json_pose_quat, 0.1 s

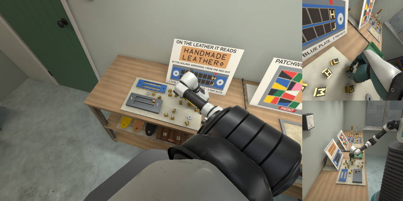R 241 -589 35, 0 0 -100, -72 -69 0, 8, tips 15 30 124, 15 63 126, 7 43 74, -10 40 66, -22 39 60. Base. Head -38 55. Camera 47 -51 739, 45 -36 -82, -62 -78 0
{"arm": {"position": [0.241, -0.589, 0.035], "rotation": [0.002, -0.920, 0.393, 0.001], "gripper": 0.008, "thumb": [0.015, 0.030, 0.124], "index": [0.015, 0.063, 0.126], "middle": [0.007, 0.043, 0.074], "ring": [-0.010, 0.040, 0.066], "little": [-0.022, 0.039, 0.060]}, "base": [0.000, 0.000, 0.000], "head": [-0.671, 0.956]}

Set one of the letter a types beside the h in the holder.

{"arm": {"position": [0.241, -0.588, 0.033], "rotation": [0.001, -0.920, 0.393, 0.000], "gripper": 0.005, "thumb": [0.015, 0.031, 0.124], "index": [0.015, 0.061, 0.126], "middle": [0.006, 0.044, 0.073], "ring": [-0.010, 0.041, 0.065], "little": [-0.021, 0.039, 0.059]}}
